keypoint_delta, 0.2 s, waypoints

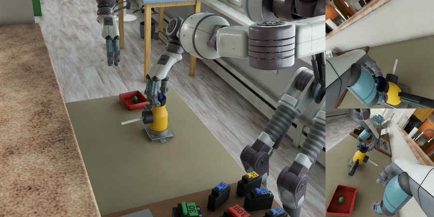R -183 601 1439, 1 100 -6, 15 -6 -99, 55, tips 21 20 153, 34 96 155, 9 96 155. L 3 658 1218, 1 100 -1, 51 0 86, 42, tips 21 -24 153, 29 -86 154, 6 -86 155. Base. Camera 813, 2 50 87, 100 -3 0

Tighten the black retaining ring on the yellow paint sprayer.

R501501500500499500500499500t500500500i500500500m500500500 L502500500501500480495500523t501476495i499515496m501508497 B500500500
